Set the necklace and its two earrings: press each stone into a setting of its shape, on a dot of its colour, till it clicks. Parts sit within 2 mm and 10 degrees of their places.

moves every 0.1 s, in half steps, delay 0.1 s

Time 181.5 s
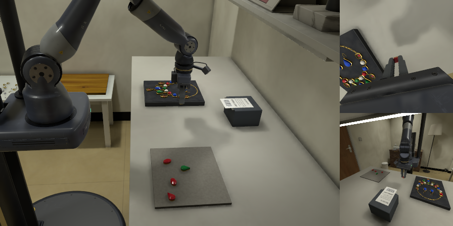C531 R517640498499600499502499400013e460522477

R524510605501492498500
R520512584500494500500
R513510557502494501500
R508508534
R504502512
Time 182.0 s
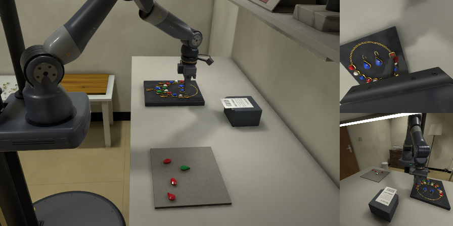C531 R523642524499600499509499400013e465533491

R499498502501500498500
hold
hold
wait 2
R500498496
R498498495
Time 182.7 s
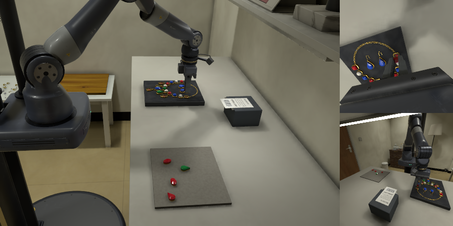C531 R524643526499600500510500400013e465533492

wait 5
R499498497
hold
hold
R500510500
R500522500
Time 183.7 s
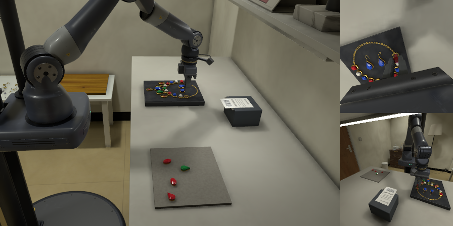C531 R524643526499600500510500400013e465533491

R500520500
R498512499
R499508497
hold
R499502497
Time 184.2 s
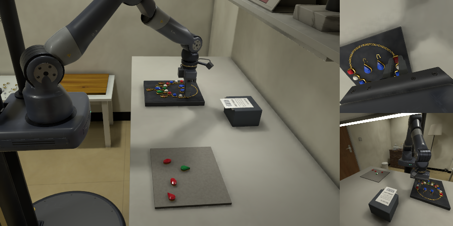C531 R524648526499600500510500400013e467536492

R499504497
R499508497
R499510497
R499516497
R499518497
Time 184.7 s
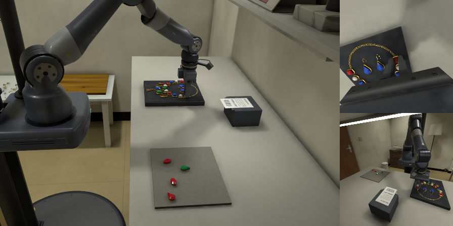C531 R524648526499600500510500400013e468536493

R499512497
R499504497
R499498497
R499492497
hold
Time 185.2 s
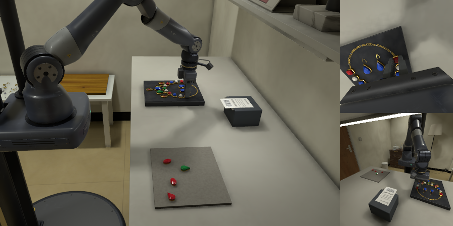C531 R524649526499600500510500400013e467536493

hold
R499494497
R499496497
R499498497
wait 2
R499498497500500500511
hold
R499498497
hold
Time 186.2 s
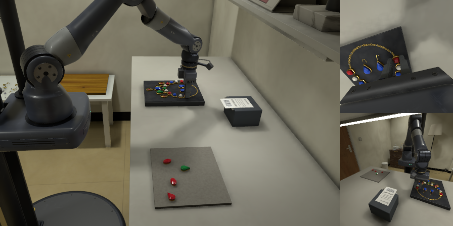C531 R524648526499600500510500400024e468536493

hold
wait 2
R499486497
R497474497
R496468490
R494470478500498500500
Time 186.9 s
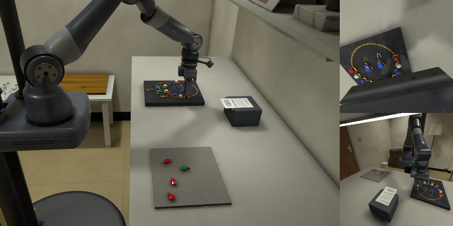C531 R524645526499600500510500400024e467535492

R490474455500494500500
R486478429500492500500
R480486401500490500500
R474492383500490500500
R473494376500488500500
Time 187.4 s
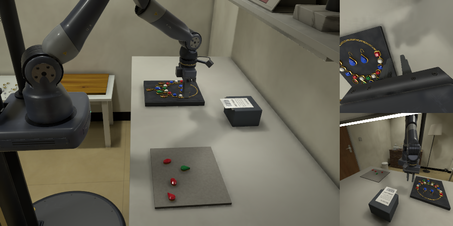C531 R521640508499600500516500401024e463526483

R473496372500488500500
R474498375500488500500
R474500375498488499500
R474500375498488499500
R474498375497488501500
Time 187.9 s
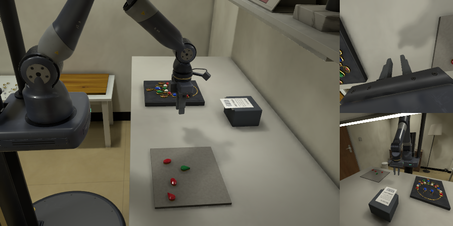C531 R514640473500600500528500404024e458518466

R475498377497488501500
R475500373498488499500
R474506375500488500500
R473516381499488502500
R479528394498490499500
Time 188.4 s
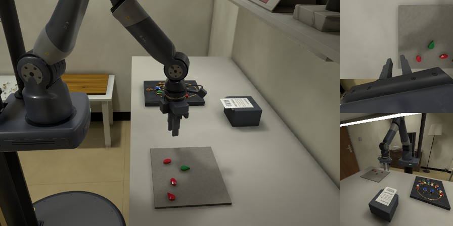C531 R507641439499600501539501408024e455515449

R483534411498490499500
R487532438
R493524465
R498514484498498499500
R500504496
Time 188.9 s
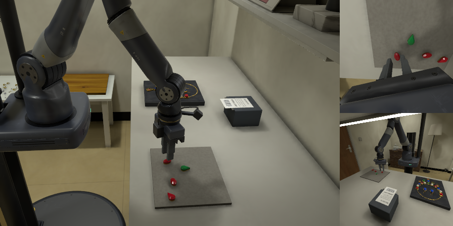C531 R503648422499600500544501410024e458519437

hold
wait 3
R499500502
hold
R499500502
hold
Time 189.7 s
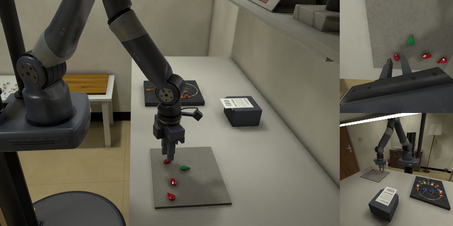C531 R503649422500600500545500410024e458520437

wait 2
R498512499502500501500
R498524499
R498522499
R498510499
R498504499
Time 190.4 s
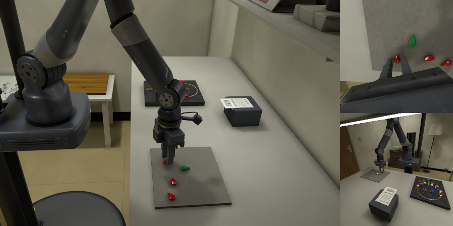C531 R503652422499600501545501411024e461522436

hold
hold
R498498499500502500475
hold
R500498500500500500500
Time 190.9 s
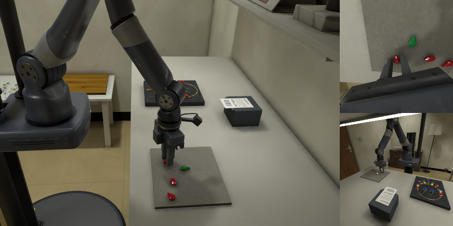C531 R503653422499600501544501410018e461522436

hold
hold
R497500501
hold
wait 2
R498482499
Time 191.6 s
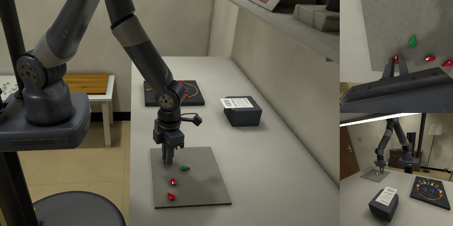C531 R503653422499600501544501410015e461522436

R500464500
R499456508
R498458521500502500500
R497462544500504500500
R495470569500506500500
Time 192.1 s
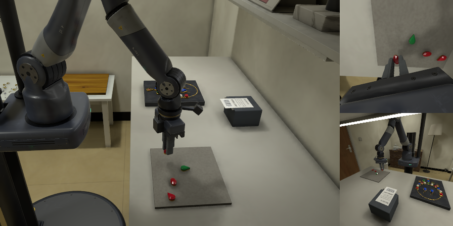C531 R503644425499600500543501410015e456517439

R495480595500510500500
R496488615502512501500
R495494623502512501500
R495498623502512501500
R495498623503512499500
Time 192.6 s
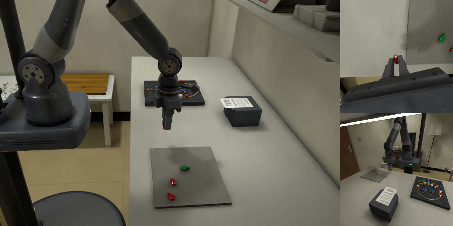C531 R502640454499600500534500406015e452513453

R495498623503512499500
R495500623503512499500
R495500621502512501500
R496500624502512501500
R496500624502512501500
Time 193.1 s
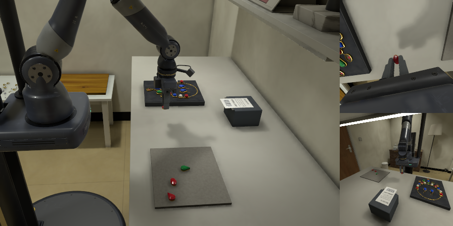C531 R501640487499600500523500403015e451514469

R495502621503512499500
R494506619503512499500
R496508609502512501500
R496512587502510501500
R497512559
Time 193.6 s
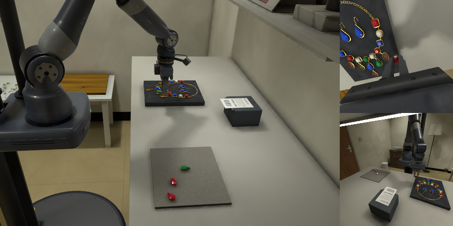C531 R499641519499600500512500401015e452519486

R497508533501502498500
R498504514500502500500
hold
hold
hold
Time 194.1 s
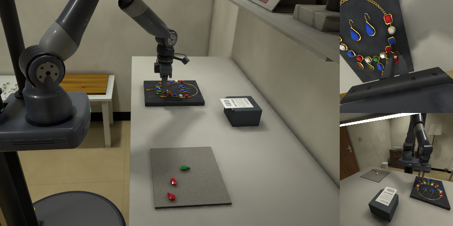C531 R499643526499600500510500400015e453522491

hold
hold
R500498496
R500498494
hold
hold
R498498499
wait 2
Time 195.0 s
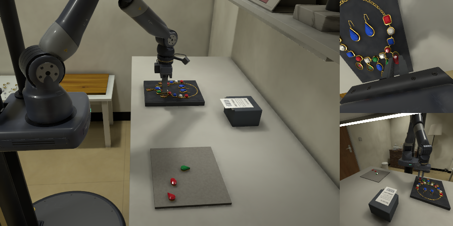C531 R499643525499600500510500400015e453522491

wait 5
R498510499501500498500
R498522499
R500520500
R501512498
R499508497
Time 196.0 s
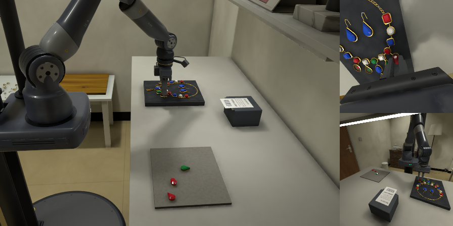C531 R499647525500600500510500400015e454524492

hold
R498502499
R498504499
R499508497
R499510497
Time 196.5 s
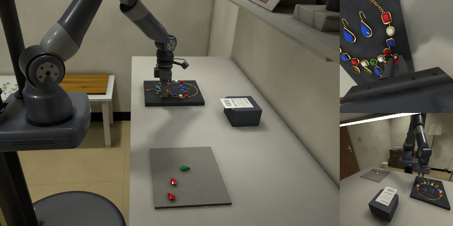C531 R499648526500600500510501400015e455525493

R499516497
R499520497
R499512497
R499504497
R499498497
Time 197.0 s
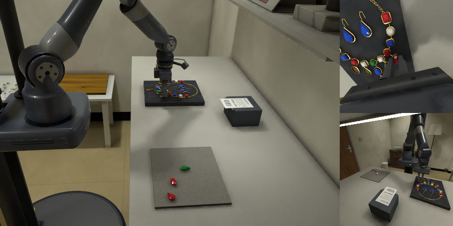C531 R499649525500600501510501400015e455525493

R499494497
R499492497
hold
hold
R499494497
R499498497
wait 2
R499498497500500500510
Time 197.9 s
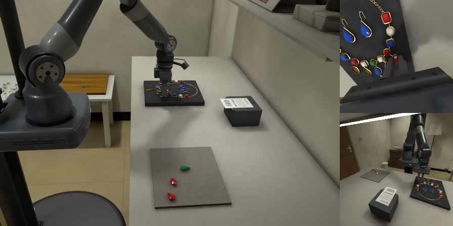C531 R499649525500600501510501400015e455525493

R499498497500500500506
hold
hold
hold
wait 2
R498486499
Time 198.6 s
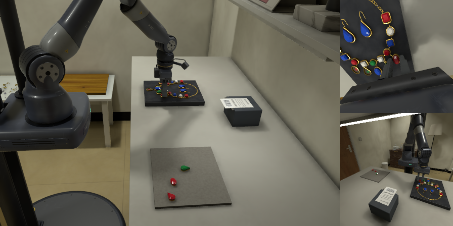C531 R499648525500600500510501400021e455525493

R499474497500500500506
R500470489
R502472479
R505474457
R509480432500502500500
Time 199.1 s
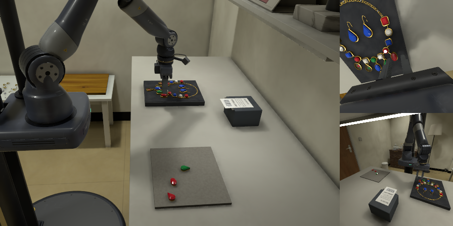C531 R500642522500600500510500400027e453521490

R514486408
R515490389500502500500
R516496383498502499500
R517498379498504499500
R516500381
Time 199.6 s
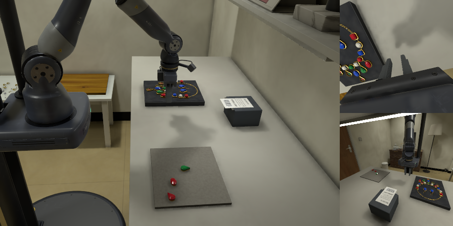C531 R504640495500600500508501400027e453516476

R516498383500502500500
R516498381498502499500
R517500379498502499500
R516500383498502499500
R517500379498504499500
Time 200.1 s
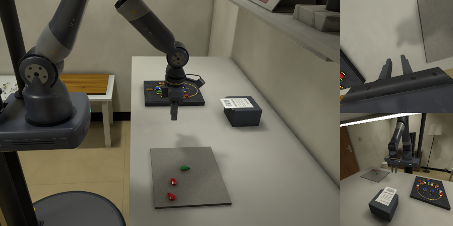C531 R509640463500600501505501400027e455515461

R516498381
R516500381499502502500
R518506382
R518516384498504499500
R514526398
